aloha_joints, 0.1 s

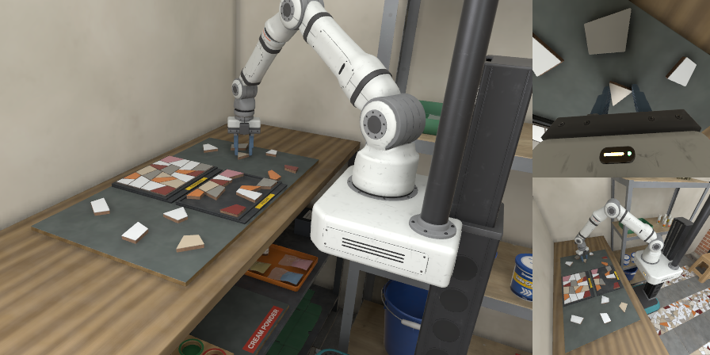R joints 27 52 88 0 40 31, 601 -277 32, 0 0 -100, -85 -53 0, 38. Torso joints 591. Base. Camera -115 985 573, 41 -82 -40, -89 -46 4
[0.474, 0.916, 1.529, 0.000, 0.691, 0.535, 0.35, 0.591, 0.000, 0.000, 0.000]

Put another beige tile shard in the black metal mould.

[0.468, 0.880, 1.551, -0.001, 0.705, 0.511, 0.29, 0.591, 0.000, 0.000, 0.000]
